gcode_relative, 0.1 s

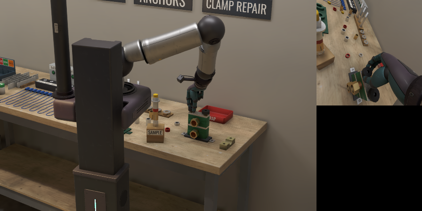R 496 -166 141, -1 -1 -100, 83 56 -2, 25, tips 17 27 124, 22 68 125, 5 64 124, -11 43 56, -22 42 51. Base. Camera -1502 -717 969, 88 31 -37, 34 -94 0

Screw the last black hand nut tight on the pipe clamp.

G91 G1 X0.0 Y0.0 Z0.0 A-0.4 B-0.1 C-2.5 S9.7
M100 (base) -0.2 -0.1 0.0
